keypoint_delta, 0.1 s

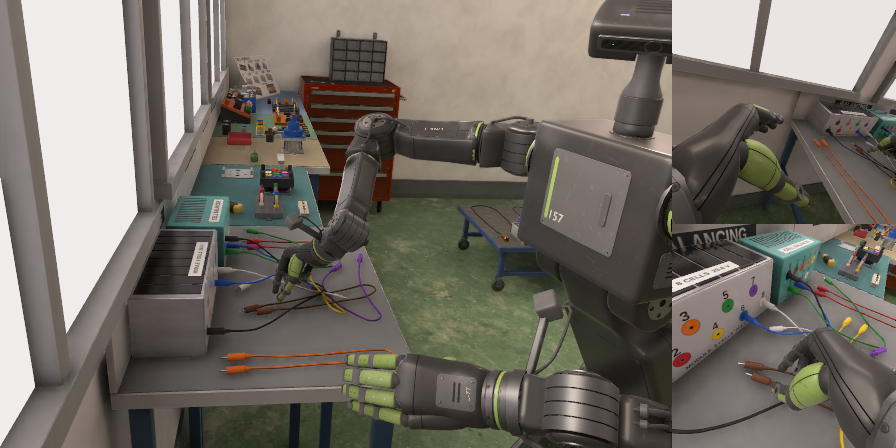R -86 553 1022, -41 90 -17, -37 0 93, 7, tips 15 31 124, 16 62 125, 6 44 74, -10 40 66, -21 39 59. L 98 412 571, -30 53 79, 95 23 21, 96, tips 15 12 123, 21 -106 124, 4 -106 125, -13 -107 122, -28 -104 102. Base. Camera 602, 2 36 93, 100 -6 0

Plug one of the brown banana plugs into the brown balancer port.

R499500500501500496497500505t500500500i499500500m500500500r500500500l500500500 L500500500 B500500500
